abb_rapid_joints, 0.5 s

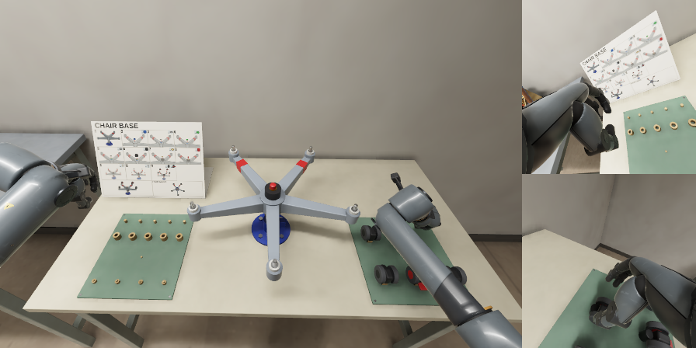R joints -4 39 -4 96 -3 -84 116, 488 -553 106, 33 -7 -94, -19 -98 0, 63, tips 17 7 124, 27 87 125, 6 87 125, -13 40 67. L joints 19 58 -17 112 38 -76 44, 603 347 261, 1 0 -100, -98 -17 -1, 10, tips 18 -28 108, 26 -65 109, 6 -43 75, -13 -41 67. Torso joints 682. Base. Head -10 43. Camera 132 -15 716, 72 -13 -68, -17 -98 0
T_ROB_R: MoveAbsJ [-3.6,38.7,-3.6,96.1,-2.9,-84.1,115.7], vmax, fine, tool0;
T_ROB_R: g_MoveTo 63.3;
T_ROB_R: Set_thumb [17.1,7.0,123.7];
T_ROB_R: Set_index [27.2,86.9,125.0];
T_ROB_R: Set_middle [5.6,86.6,124.6];
T_ROB_R: Set_ring [-13.1,40.4,67.0];
T_ROB_L: MoveAbsJ [18.7,58.4,-16.6,111.5,38.3,-75.7,43.7], vmax, fine, tool0;
T_ROB_L: g_MoveTo 10.3;
T_ROB_L: Set_thumb [17.6,-27.6,107.6];
T_ROB_L: Set_index [25.6,-65.4,108.7];
T_ROB_L: Set_middle [5.6,-43.3,74.7];
T_ROB_L: Set_ring [-13.1,-40.6,66.9];
Set_torso [682.0];
Set_base [0.0,0.0,0.0];
Set_head [-10.0,43.0];

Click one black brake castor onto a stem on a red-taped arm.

T_ROB_R: MoveAbsJ [-3.4,36.7,-5.7,91.2,-5.6,-79.4,118.2], vmax, fine, tool0;
T_ROB_R: g_MoveTo 63.0;
T_ROB_R: Set_thumb [17.2,7.1,123.6];
T_ROB_R: Set_index [27.3,87.1,125.0];
T_ROB_R: Set_middle [5.6,86.8,124.6];
T_ROB_R: Set_ring [-13.1,41.1,66.8];
T_ROB_L: MoveAbsJ [18.7,58.4,-16.6,111.5,38.3,-75.7,43.6], vmax, fine, tool0;
T_ROB_L: g_MoveTo 10.6;
T_ROB_L: Set_thumb [17.7,-27.0,107.6];
T_ROB_L: Set_index [25.8,-65.5,108.7];
T_ROB_L: Set_middle [5.6,-43.3,74.8];
T_ROB_L: Set_ring [-13.4,-40.8,66.1];
